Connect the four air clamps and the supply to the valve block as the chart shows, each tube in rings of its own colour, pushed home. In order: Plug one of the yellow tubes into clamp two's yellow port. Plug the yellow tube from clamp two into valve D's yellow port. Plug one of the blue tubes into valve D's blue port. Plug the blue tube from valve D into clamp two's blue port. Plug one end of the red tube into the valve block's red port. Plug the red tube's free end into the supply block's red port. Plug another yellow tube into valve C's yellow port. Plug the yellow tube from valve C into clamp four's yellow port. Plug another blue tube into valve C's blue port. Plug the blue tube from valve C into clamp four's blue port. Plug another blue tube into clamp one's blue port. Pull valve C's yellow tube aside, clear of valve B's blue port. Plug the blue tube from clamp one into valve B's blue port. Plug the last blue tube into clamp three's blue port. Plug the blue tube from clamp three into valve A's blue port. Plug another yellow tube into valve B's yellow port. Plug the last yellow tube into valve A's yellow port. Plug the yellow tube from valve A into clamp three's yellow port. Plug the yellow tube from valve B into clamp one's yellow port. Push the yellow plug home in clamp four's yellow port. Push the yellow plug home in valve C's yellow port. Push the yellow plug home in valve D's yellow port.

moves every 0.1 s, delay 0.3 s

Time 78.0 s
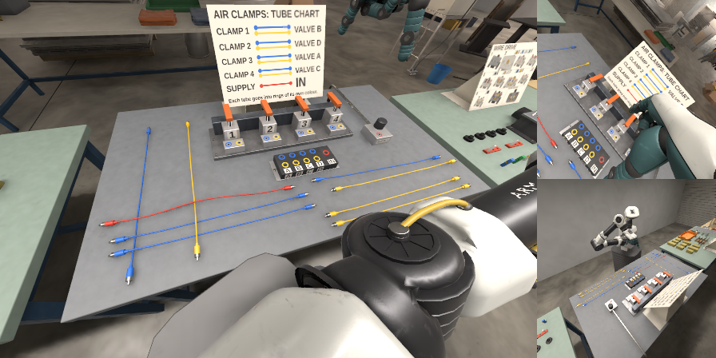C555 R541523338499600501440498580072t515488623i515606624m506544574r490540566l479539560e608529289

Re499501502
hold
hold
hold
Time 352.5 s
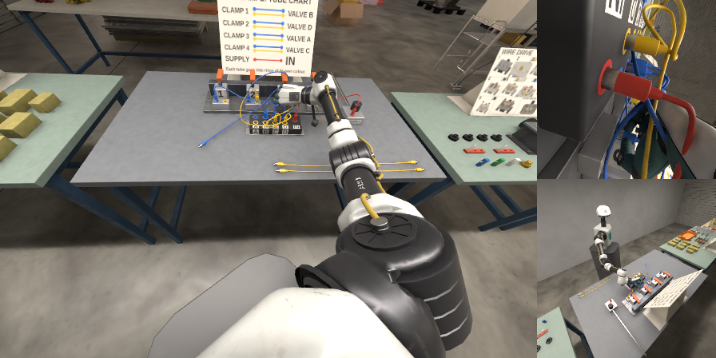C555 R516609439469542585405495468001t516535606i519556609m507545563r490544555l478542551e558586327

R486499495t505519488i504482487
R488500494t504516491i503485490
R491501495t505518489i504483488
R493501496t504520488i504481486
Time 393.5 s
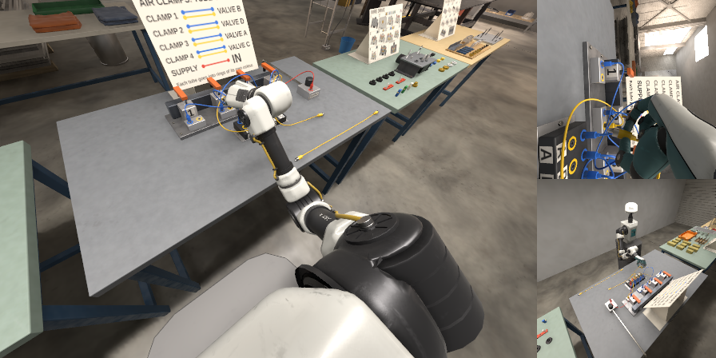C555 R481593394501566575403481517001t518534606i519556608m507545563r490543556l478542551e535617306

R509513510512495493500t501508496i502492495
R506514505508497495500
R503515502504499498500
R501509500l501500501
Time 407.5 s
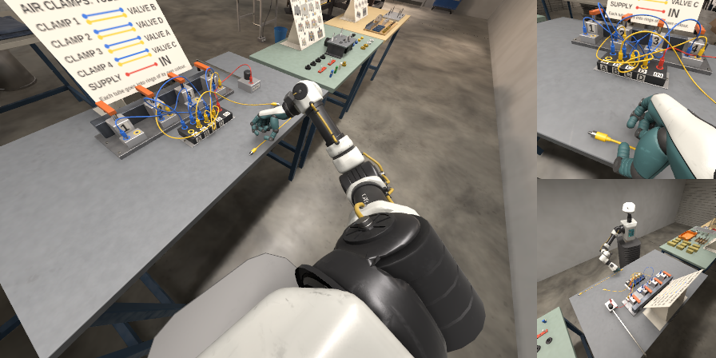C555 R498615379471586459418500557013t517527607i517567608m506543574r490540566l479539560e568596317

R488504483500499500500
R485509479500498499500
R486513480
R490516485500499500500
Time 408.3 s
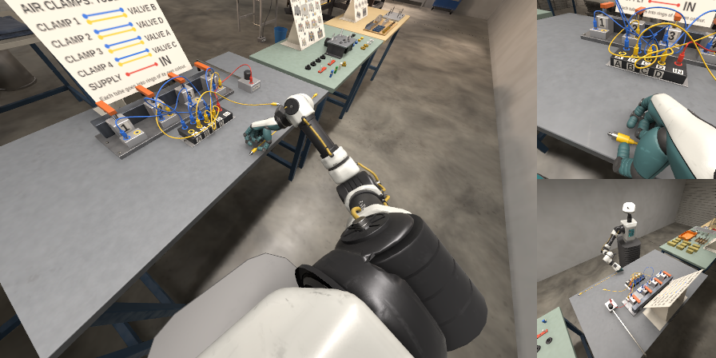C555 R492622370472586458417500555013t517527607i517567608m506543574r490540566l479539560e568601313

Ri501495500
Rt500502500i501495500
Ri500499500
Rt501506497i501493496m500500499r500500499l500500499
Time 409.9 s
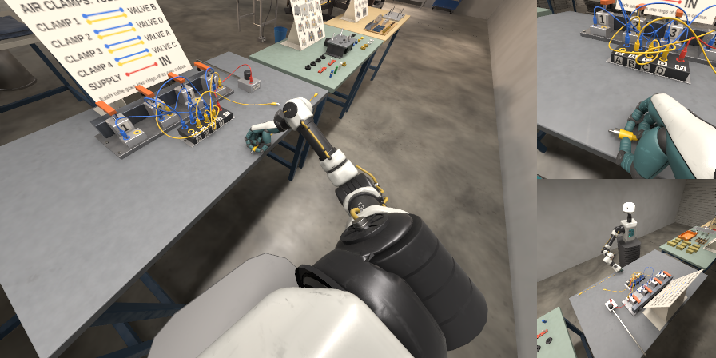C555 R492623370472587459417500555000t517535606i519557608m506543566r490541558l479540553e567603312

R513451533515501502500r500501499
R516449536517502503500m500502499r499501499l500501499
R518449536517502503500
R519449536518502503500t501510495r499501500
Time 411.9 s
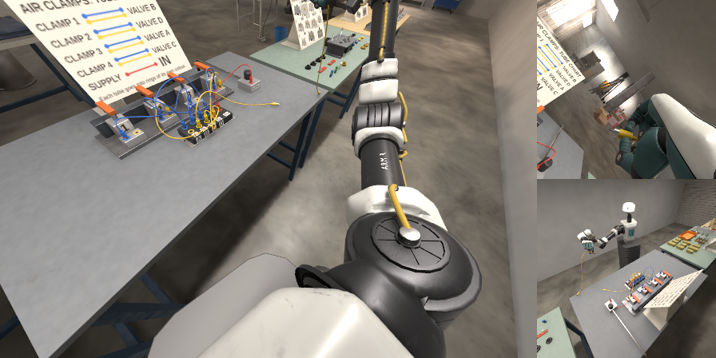C555 R529525433458562566436428527002t518535606i519556608m506545562r490543556l478542550e563562334

R516466503512505502500t501509495m500499500
R517458502515506503500m500500501
R512452498517505502500
R498446490520502500500
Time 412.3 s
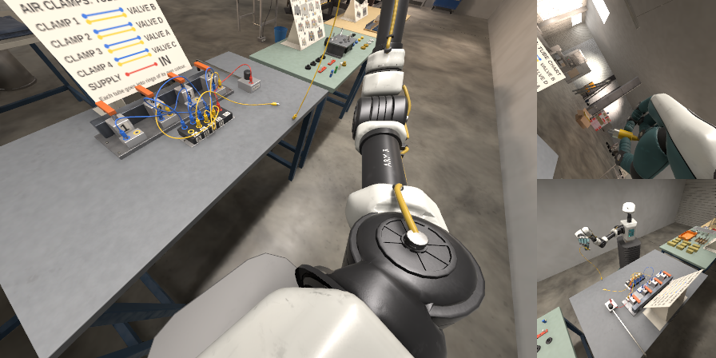C555 R535513436460552576439423521002t518534606i519557608m506545561r490544555l478542550e562558334

R480449481521498498500
R462461474518493496500
R450473469514489494500
R445484466511487493500
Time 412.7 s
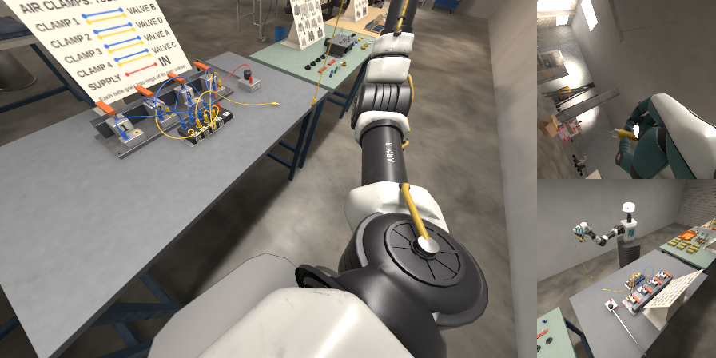C555 R537493435463530588441419503002t518534606i519557608m506545562r490544555l478542550e560552336

R445491463510486493500t501511495i502489494r500500501l500500501
R447494461509485493500t501513493i502487492
R448496458509485493500t501515492i500486491
R450498456508485493500t503517490i498485490
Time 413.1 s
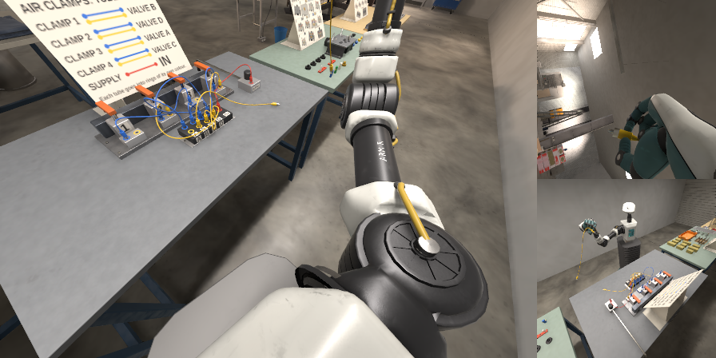C555 R517483422452516586436426478002t518534606i520557608m506545562r490544555l478542550e555553337

R452500455508484493500t504519488i502483488
R457501456507485494500
R463502458507486495500
R469502462506488495500
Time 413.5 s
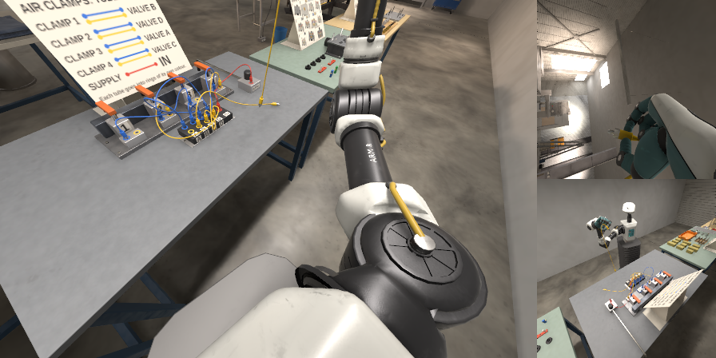C555 R495482405436511576436437456002t517534606i519556608m506545562r490544556l478542551e549556338

R474502467505490496500
R479502472504491497500t503518489i503483489
R485501478503493498500t502514492i502487492r500500499l501500499
R492499487t502509495i502491495m500500499
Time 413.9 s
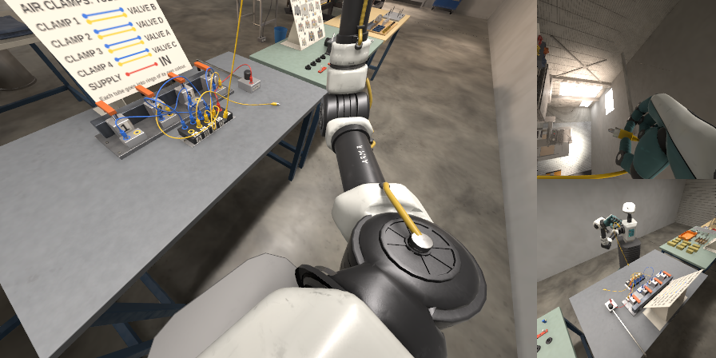C555 R480483388424510565441446439001t517535606i519556607m506545562r490544556l478542551e544559339

Rt502508496i501492496
R500498498500499499500i500491495
R500498499m500500501
hold
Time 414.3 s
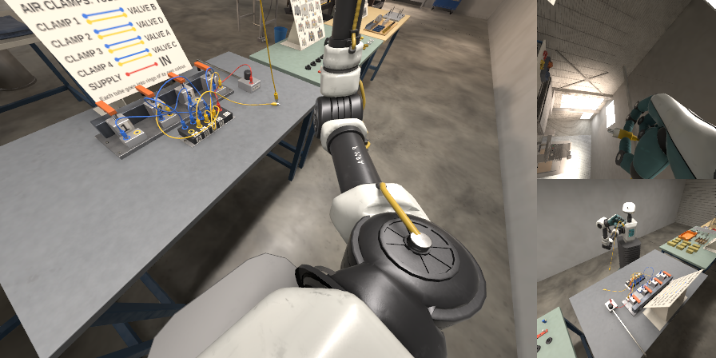C555 R475484381420509559445450433002t518534606i521556608m506545562r490544556l478542550e541561339

hold
hold
hold
R500498497
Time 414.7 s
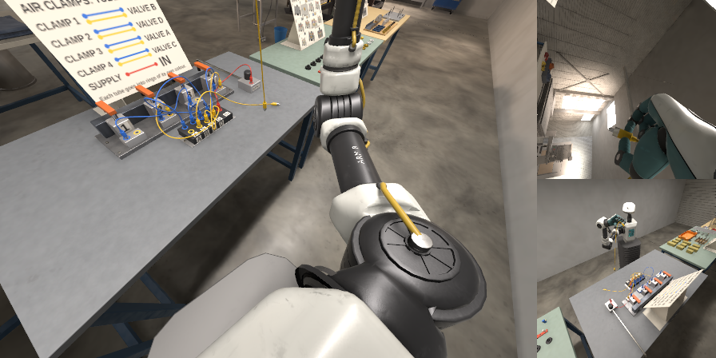C555 R475484381420510559445450433002t519534606i519556608m506545563r490543555l478542550e541560339

Rt500510495l500500501
hold
R499498498
hold
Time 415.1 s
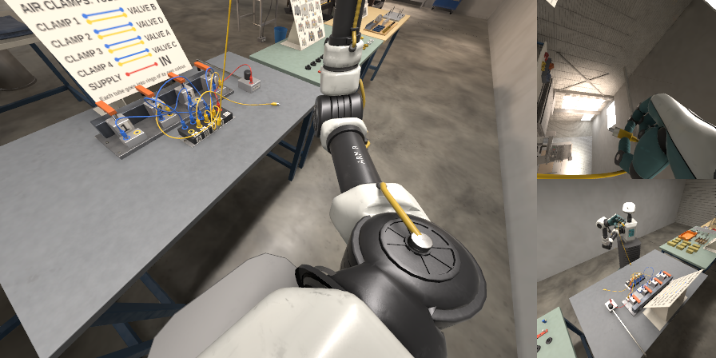C555 R475484381420510559445450433002t519534606i519556608m506545563r490543555l478542550e541560339

hold
R495499491501498500500
R488500482503495499500
R481502471505491497500
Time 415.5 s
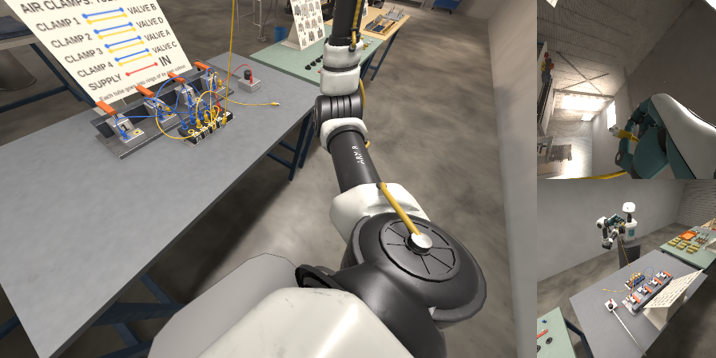C555 R475484381420510559445450433002t518534606i519556608m506545563r490544555l478542551e541560339

R475503463506488496500
R470504455507485496500
R466505450508482497500
R462506448508479497500
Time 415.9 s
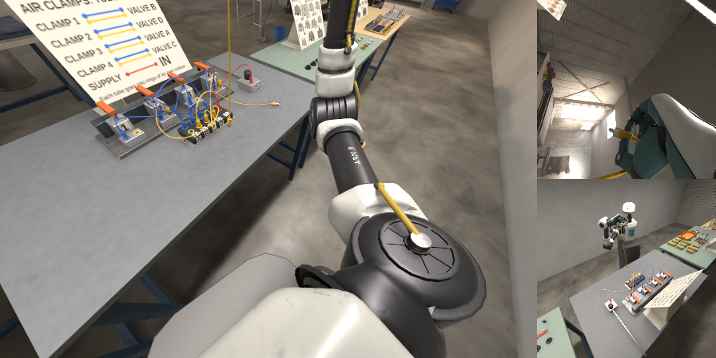C555 R469486373415509552450455426002t518534606i519556608m506545563r490544555l478542551e539561339

R460506447508477498500t501512494i503489494
R458505449507477498500t501514493i503487492
R457504451506477499500t501516492i501485491
R456503451504476500500t503518490i498485490
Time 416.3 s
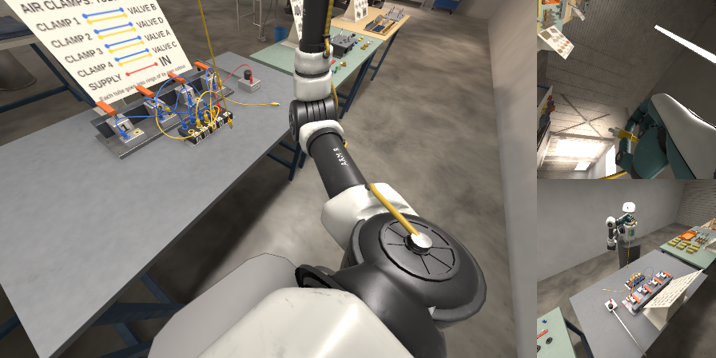C555 R454488352405509529470466411002t518534606i519556608m506545563r490544555l478542551e527563338

R456504450504476500500t503516491
R458504449504476500500t503518490i504483490
R460504447504477501500t503519488i504482488
R462505446503477501500t503520488i504481487
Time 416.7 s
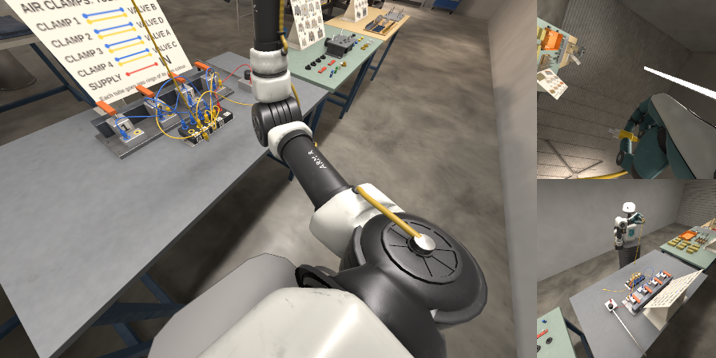C555 R436491331400508496502473404001t517535606i519556608m506545563r490544555l478542551e507562334

R464506444503476501500t503518489i504483488
R467509444504476502500t503520489i504482488
R470513444504474503500t503521488i504481487
R476524459503477504500
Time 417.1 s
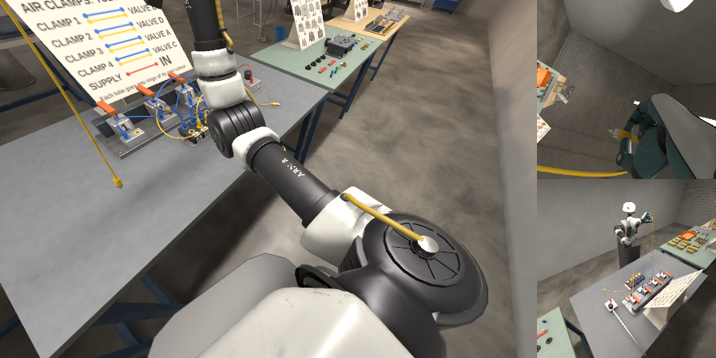C555 R420494308407508463534478409001t517534606i519556608m506545563r490544555l478542551e486560323

R484536482502482507500
R494543506500491507500
R502539521499501506500
R506533524500508504500t503518489i504483488
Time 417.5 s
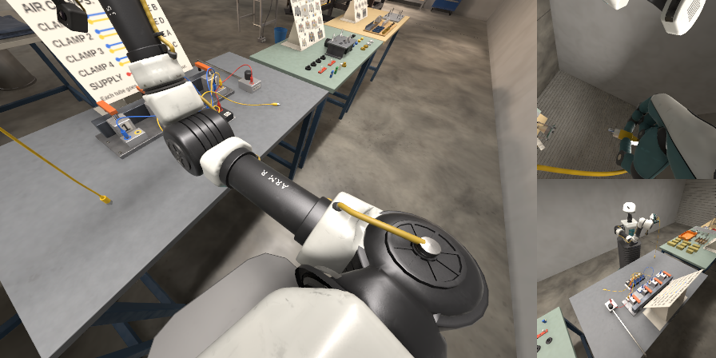C555 R410502288425507435564485425001t517535606i519556608m506545563r490544555l478542551e472557310

R506526519500510502500t502514493i503486492m500500499l500500499
R504524514500510501500t502511494i502489494
R502525514501511500500t502510495i502490495
R500530515501515500500l501500500
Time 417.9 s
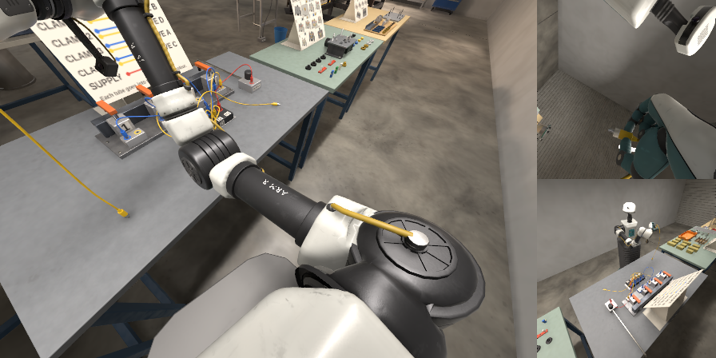C555 R410518296423500436564490423001t517535606i519556608m506545563r490544555l478542551e475569309

R498536518501520499500m500500501
R496541521501524498500
R495541523501527497500
R496540527500529496500
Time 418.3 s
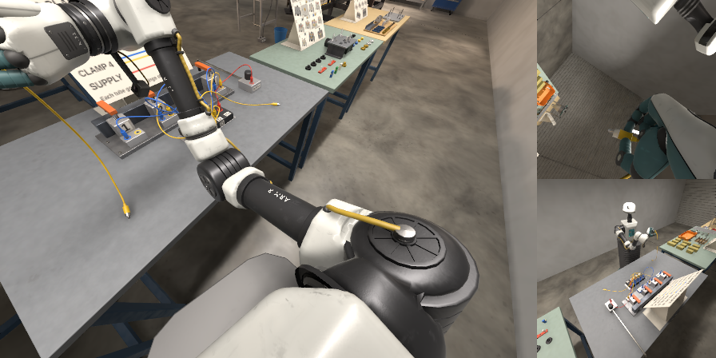C555 R410530303412499452548491413002t517534607i519556608m506545562r490544555l478542550e480581310

R498538531500529495500t501513494i502488493l500500501
R503537537500529494500t502515492i503486491
R509535542500529493500t502516491i502484490
R515534546500528493500t503518489i501483488
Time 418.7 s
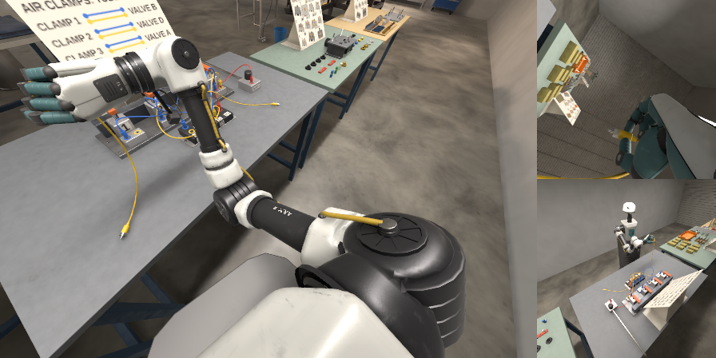C555 R408547316401504489510489401002t517534607i519556609m506545563r490544555l478542550e486598303

R520533547501526492500t504520488i504482487
R523531548501524492500t504521487i504481486
R524529548501524492500
R525529549500523492500i504481487
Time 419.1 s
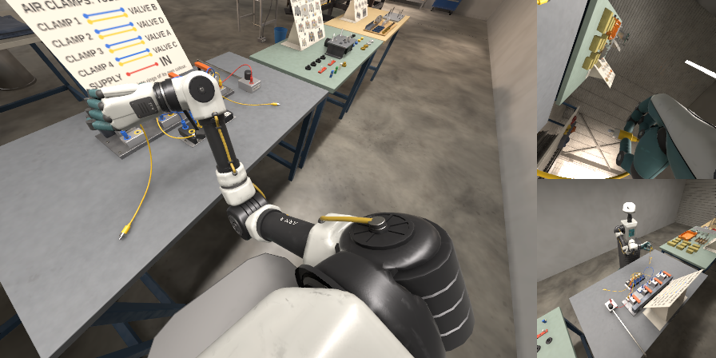C555 R412563336405513529470490405002t517534607i519556608m506545563r490544555l478542551e494609298

R525528549499523492500
R522529549498523492500
R519530548497524493500
R513531543496522494500
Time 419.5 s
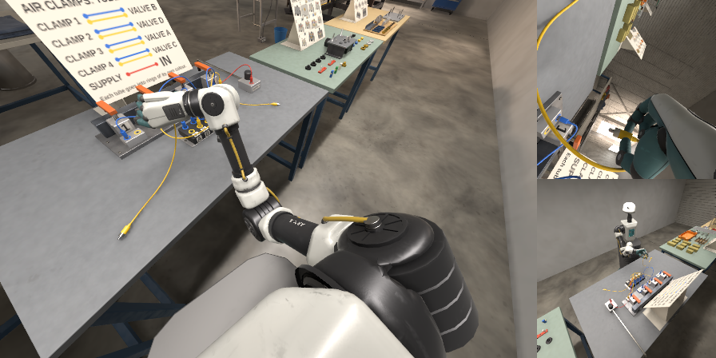C555 R423576359422523558439496421001t517535606i519556608m506545563r490544555l478542551e503614298

R506532536496519495500
R501532527496516496500
R497530518496513497500
R496526510497509498500
